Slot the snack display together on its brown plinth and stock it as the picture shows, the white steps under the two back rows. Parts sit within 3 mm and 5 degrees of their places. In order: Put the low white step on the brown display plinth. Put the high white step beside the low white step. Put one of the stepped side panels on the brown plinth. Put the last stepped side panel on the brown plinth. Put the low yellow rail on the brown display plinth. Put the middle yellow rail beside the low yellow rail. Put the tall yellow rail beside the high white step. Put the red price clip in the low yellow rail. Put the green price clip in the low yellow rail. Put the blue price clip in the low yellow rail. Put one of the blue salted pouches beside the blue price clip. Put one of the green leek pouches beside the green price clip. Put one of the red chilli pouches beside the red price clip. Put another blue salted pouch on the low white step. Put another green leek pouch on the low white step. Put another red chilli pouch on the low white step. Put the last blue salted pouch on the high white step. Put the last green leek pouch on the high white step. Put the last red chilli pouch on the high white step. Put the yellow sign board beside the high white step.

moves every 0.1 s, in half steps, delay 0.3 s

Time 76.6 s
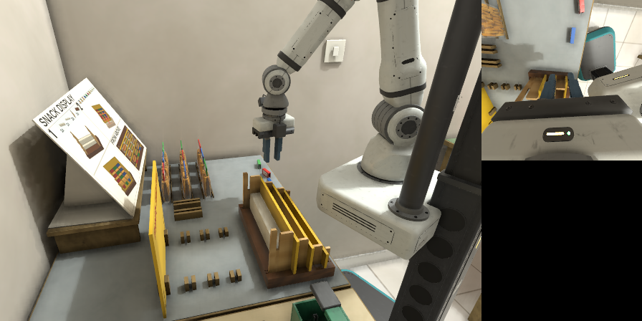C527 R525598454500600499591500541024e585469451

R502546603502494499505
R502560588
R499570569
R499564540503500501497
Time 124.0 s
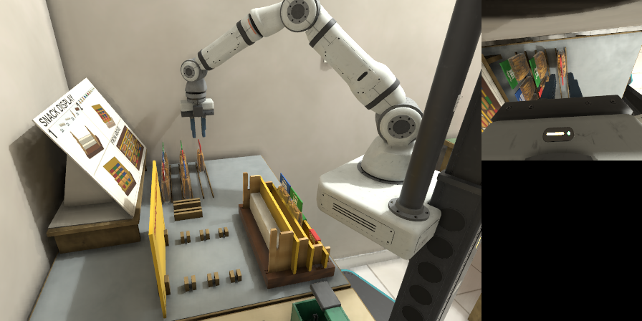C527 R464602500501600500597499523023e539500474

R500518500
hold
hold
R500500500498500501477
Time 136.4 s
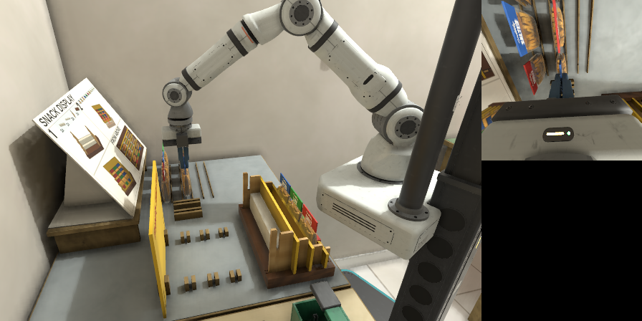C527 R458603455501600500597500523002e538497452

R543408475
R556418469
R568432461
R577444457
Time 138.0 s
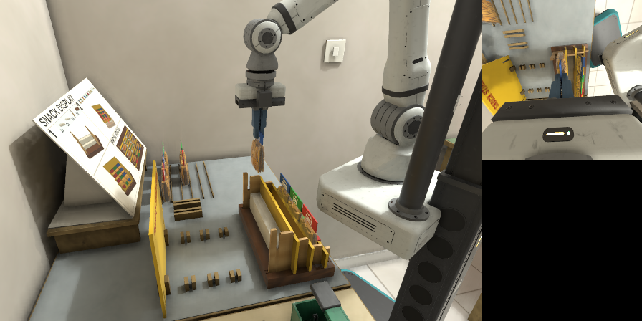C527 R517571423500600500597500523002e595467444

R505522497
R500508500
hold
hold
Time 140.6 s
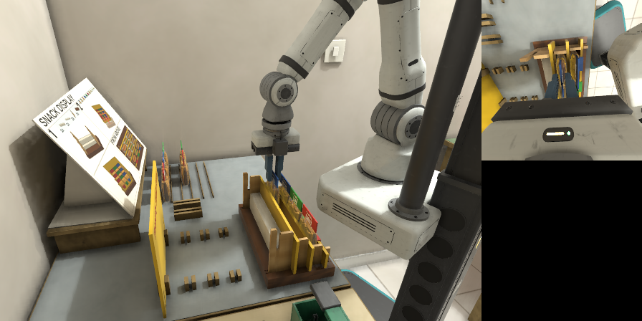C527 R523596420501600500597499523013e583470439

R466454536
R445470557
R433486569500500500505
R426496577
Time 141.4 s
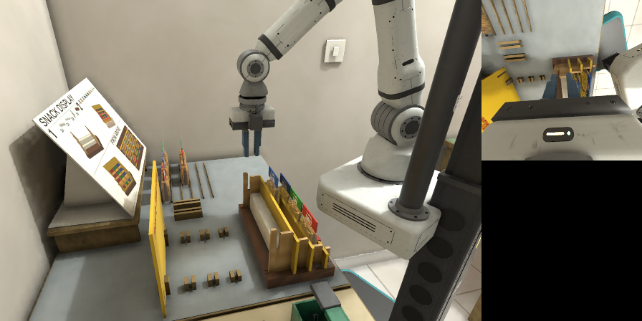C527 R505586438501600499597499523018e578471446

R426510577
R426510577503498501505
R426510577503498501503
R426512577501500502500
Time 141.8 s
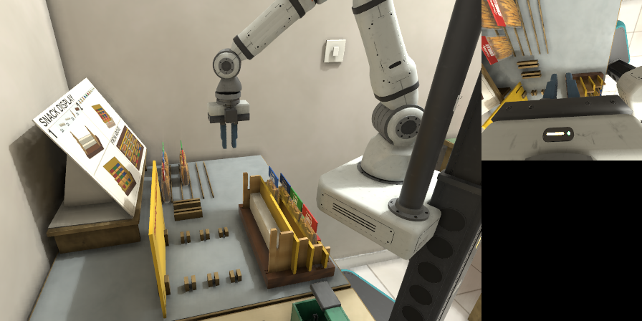C527 R489588454501600499597499523017e565476451

R426512577
R426512577
R427514575501500502503
R428516576
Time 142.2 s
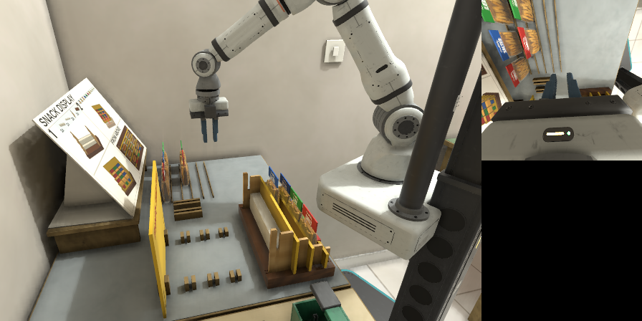C527 R476590468501600499597499523020e556482456

R428516576
R430518571
R439518562
R455520546
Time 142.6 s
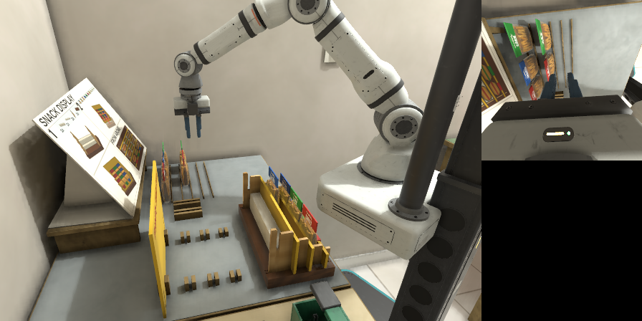C527 R458593486501600499597500523023e540496466

R473518531
R486510513
hold
hold
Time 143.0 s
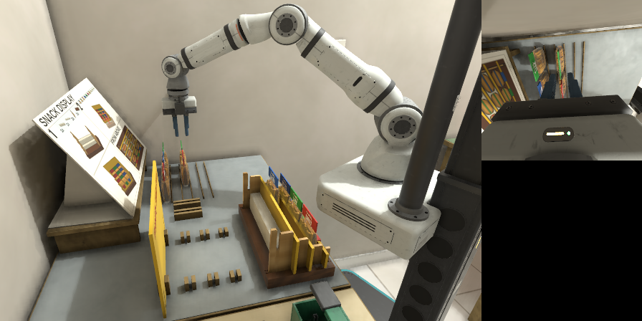C527 R449597496500600499597500523023e532508472

hold
R500500500
R500502500
R500518500
R501536502
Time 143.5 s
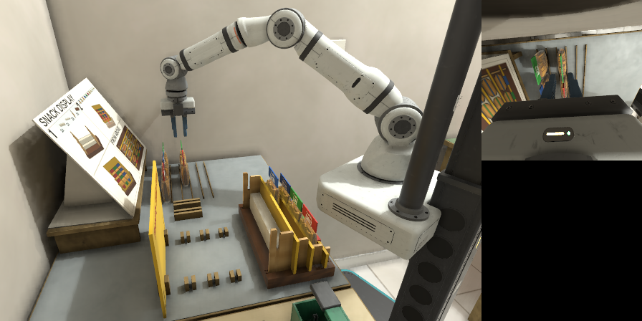C527 R448597497500600499597500523023e532508472

R501546502
R501546502
R502542499
R500534500
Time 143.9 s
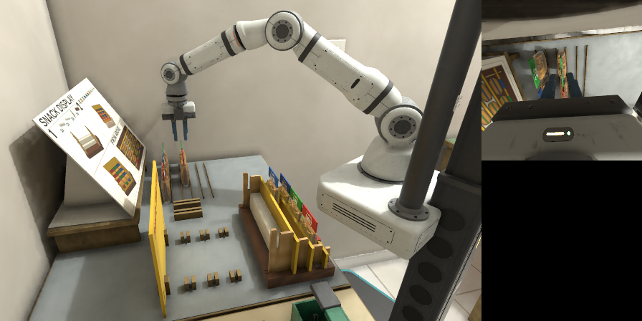C527 R448604497500600499597500523023e530511472

R500518500
hold
hold
R500498500502500499477
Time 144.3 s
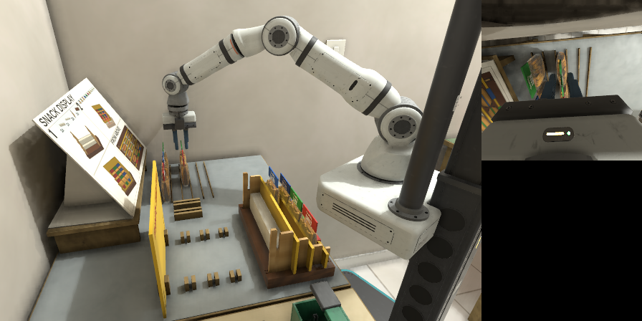C527 R448611497500600499597500523023e529513473

hold
hold
hold
hold
hold
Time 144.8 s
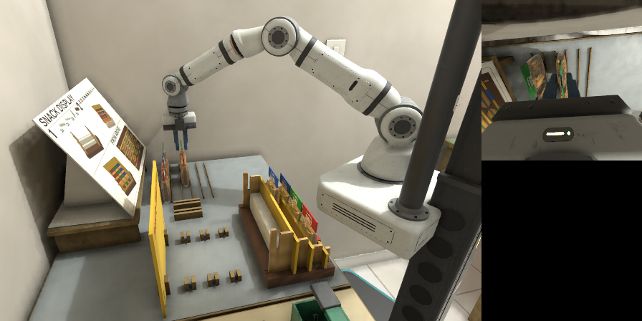C527 R448611497500600500597500523009e529513473

hold
hold
R502480499
R502458499
R501428497
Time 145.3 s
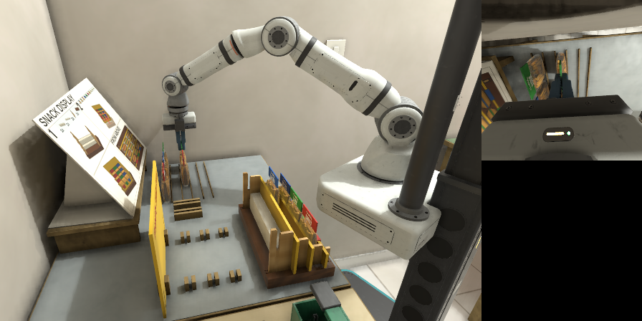C527 R448611497500600500597500523002e529513473

R501408497
R503394496
R506388493
R510388489
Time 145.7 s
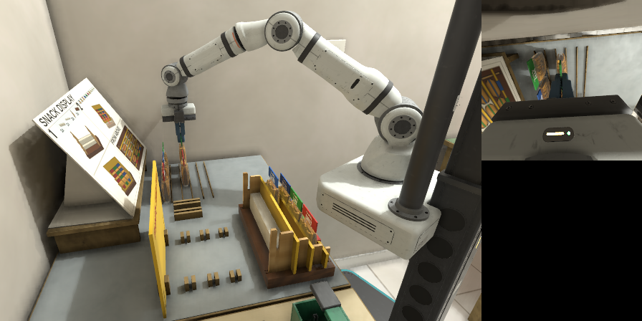C527 R448598497500600500597500523002e532508472

R512390483
R521394474
R531402463
R547424445
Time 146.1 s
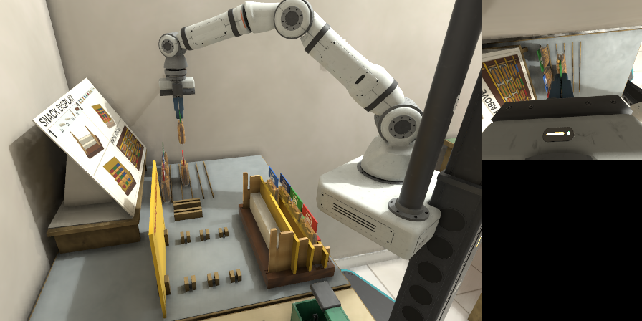C527 R450578495500600500597500523002e536502470

R560450430
R565470418
R569478416
R571482416
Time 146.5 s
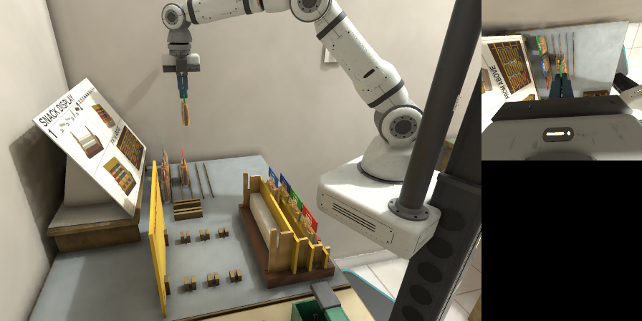C527 R459559484500600500597500523002e548488463

R572482415
R572484413
R570484414
R570482414
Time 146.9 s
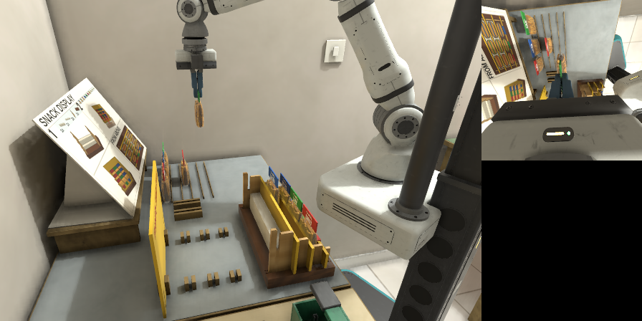C527 R473555466500600500597500523002e563477455

R571482416
R571482416
R570484414
R570484414
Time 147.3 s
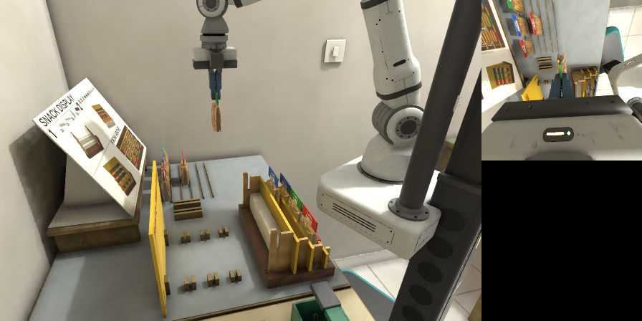C527 R488551448500600500597500523002e578471449

R570482414
R570482414
R572484413
R572484413
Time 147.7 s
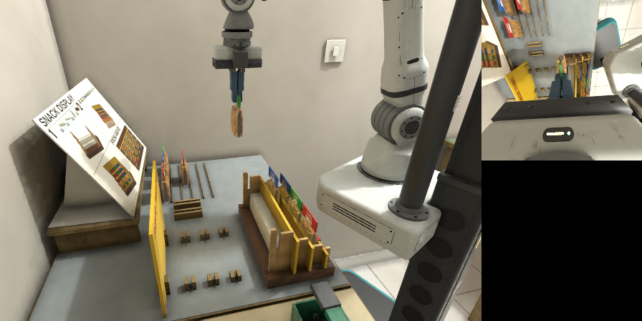C527 R503548431500600501597500523002e591467445

R569490416
R562520424
R552554433
R537582452
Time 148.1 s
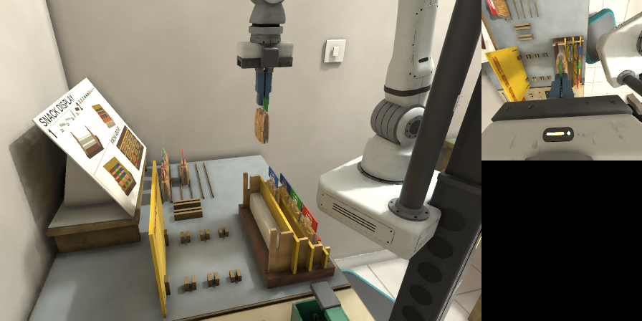C527 R517545413500600501597500523002e602466445

R523598469
R512604483
R506596490
R505574496
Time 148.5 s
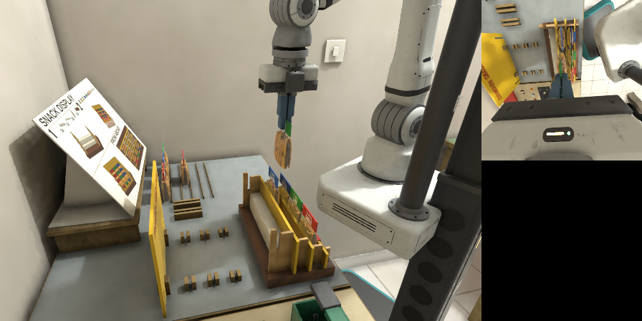C527 R526560403501600501597499523002e601466443

R502550499
R500524500
hold
hold
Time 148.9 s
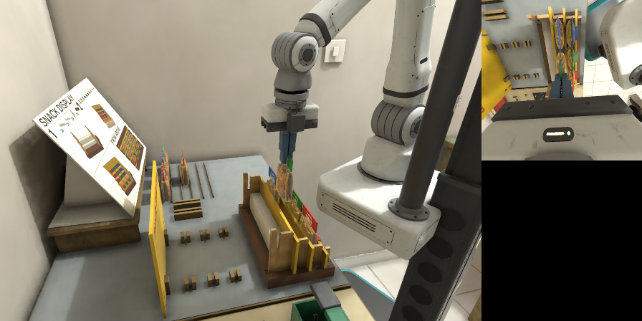C527 R527577402501600501597499523002e594467439

hold
R500500500
R500504500
R499508498
R499516498
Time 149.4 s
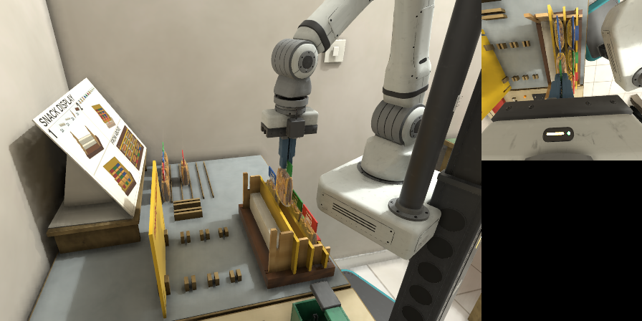C527 R527578402501600500597499523002e594467439

R500522500
R500532500
R500544500
R500552500
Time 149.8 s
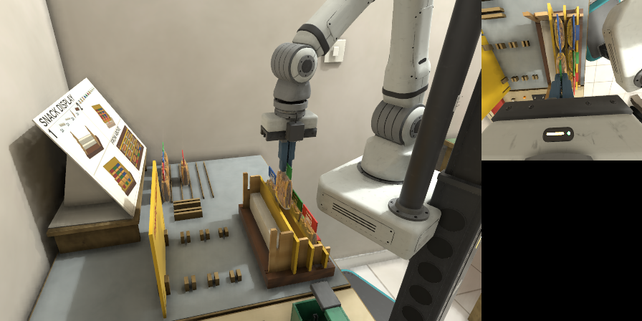C527 R527581401501600501597499523002e592468438

R500554500
R501548502
R501538502
R500524500
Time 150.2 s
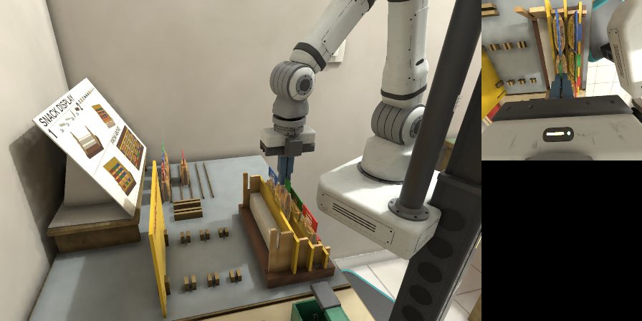C527 R527591401501600501597499523002e586469435

hold
hold
hold
R500500500500500500514
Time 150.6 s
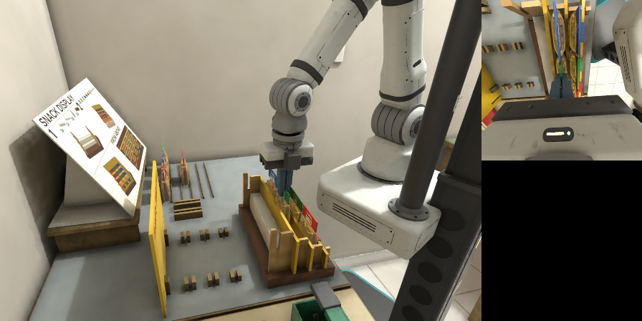C527 R527596401501600501597499523002e583471433

R500500500500500500511
hold
hold
hold
hold
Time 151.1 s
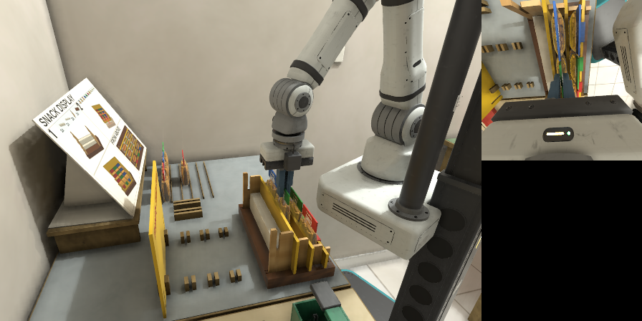C527 R527596401500600501597499523013e583471433

R500480500
R495460504
R480450523
R458456542
R437472563
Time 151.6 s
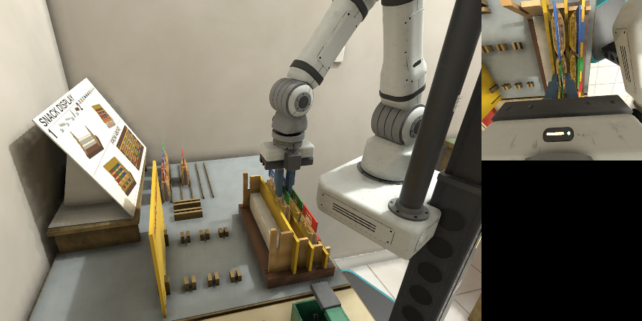C527 R527594401501600501597499523013e585470434

R425486575500500500506
R420498582
R418504583500500500503
R418508583
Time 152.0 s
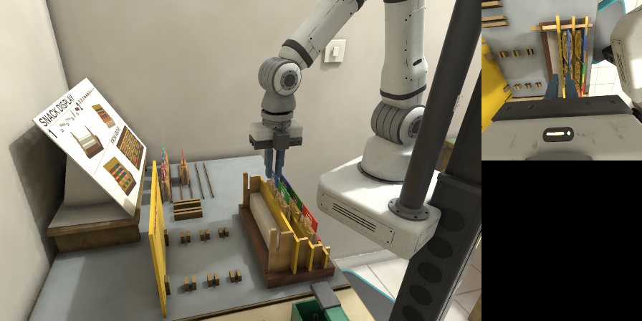C527 R517586411501600500597499523013e583470438

R418510583
R418510583
R420512582
R420512582
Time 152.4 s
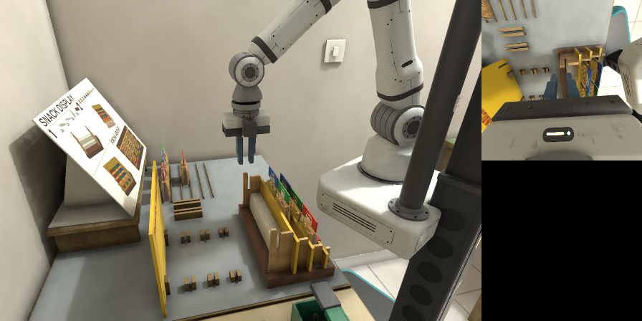C527 R500587428501600499597499523017e572474442

R420514582503500501504
R420514582
R420516582501500502506
R420516582
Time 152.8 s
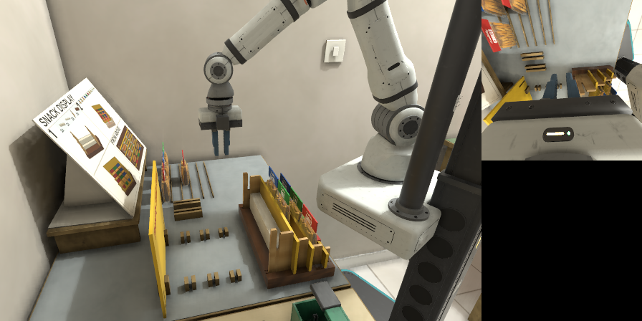C527 R484589445501600499597499523017e559480448

R421516580
R423518576
R431520570
R448522553
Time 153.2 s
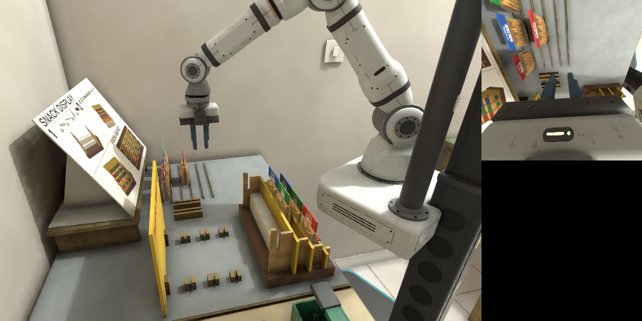C527 R467592462501600499597499523023e546490456

R467520533
R485512514
hold
R500500500500500500500
